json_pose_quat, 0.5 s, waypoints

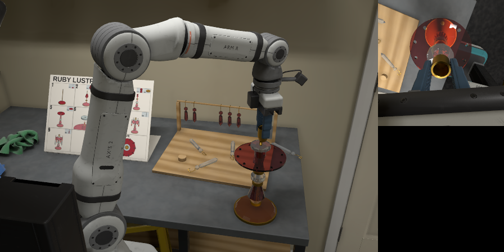R 375 -364 1104, 1 -1 -100, -93 -37 0, 30. Camera -516 -348 1607, 85 18 -49, 20 -98 -2
{"arm": {"position": [0.375, -0.364, 1.104], "rotation": [0.001, 0.827, -0.562, 0.004], "gripper": 0.030}}

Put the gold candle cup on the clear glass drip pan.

{"arm": {"position": [0.376, -0.364, 1.102], "gripper": 0.001}}
